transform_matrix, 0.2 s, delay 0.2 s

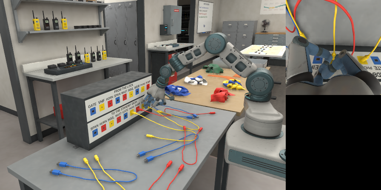R 673 -98 78, 45 3 -89, 59 74 32, 25, tips 0 -25 127, -23 0 99, 0 19 156, -16 0 155. Base. Camera -8 963 571, 54 -78 -31, -83 -56 -2
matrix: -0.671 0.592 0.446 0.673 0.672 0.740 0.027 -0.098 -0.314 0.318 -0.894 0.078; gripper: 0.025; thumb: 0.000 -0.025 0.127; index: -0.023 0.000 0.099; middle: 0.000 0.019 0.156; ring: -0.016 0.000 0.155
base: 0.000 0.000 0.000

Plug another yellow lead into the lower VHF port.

matrix: -0.670 0.592 0.449 0.676 0.672 0.740 0.027 -0.099 -0.316 0.320 -0.893 0.079; gripper: 0.010; index: -0.023 0.000 0.098; middle: 0.000 -0.001 0.145; ring: 0.001 0.000 0.146
